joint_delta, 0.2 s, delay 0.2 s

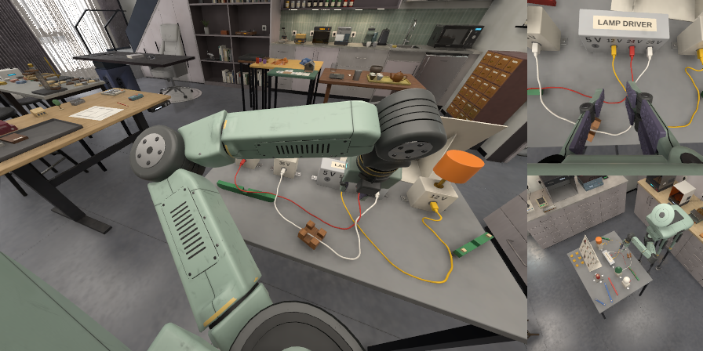R joints -65 107 56 134 80 93 -80, 608 -48 158, 46 -2 -89, 7 -100 6, 35. Torso joints 566. Base. Camera 232 34 483, 67 31 -67, 41 -91 0

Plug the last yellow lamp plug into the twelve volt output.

done
